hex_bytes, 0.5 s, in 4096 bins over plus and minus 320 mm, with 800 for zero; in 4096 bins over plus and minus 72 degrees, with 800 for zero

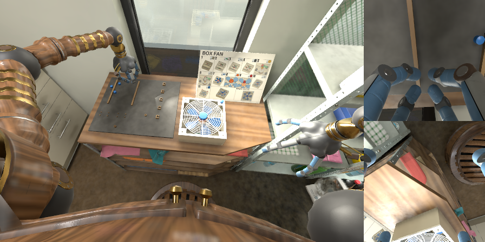R 449 607 221, -14 99 10, -98 -12 -16, 195, tips 0 -110 179, 109 0 179, 0 109 179, -109 0 179. L -331 723 725, 1 100 -1, -81 0 -58, 24, tips 0 22 179, 22 0 179, 0 -22 178, -22 0 178. Base. Head 6 60. Camera 820, 0 87 49, 100 0 0

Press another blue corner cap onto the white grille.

7FF8037FF8008008000008008008008008008008008008008008008005D598C88C8077FD7A1DF7800800800800800800800800800800800800800800800800800
